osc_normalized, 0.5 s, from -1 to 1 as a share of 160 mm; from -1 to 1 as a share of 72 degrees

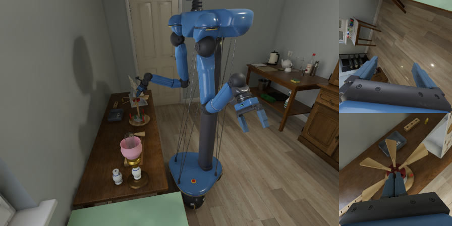R 428 -348 1048, 43 -40 -81, -67 -74 0, 7. L 68 648 1229, -2 68 -73, 17 -72 -67, 94. Base. Camera 601 1096 1668, -27 -82 -50, -94 33 -5

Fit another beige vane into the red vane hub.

[-0.003, 0.001, -0.065, 0.000, 0.000, 0.000, 1.00, 0.000, 0.000, 0.000, 0.000, 0.000, 0.000, -1.00, 0.000, 0.000, 0.000]
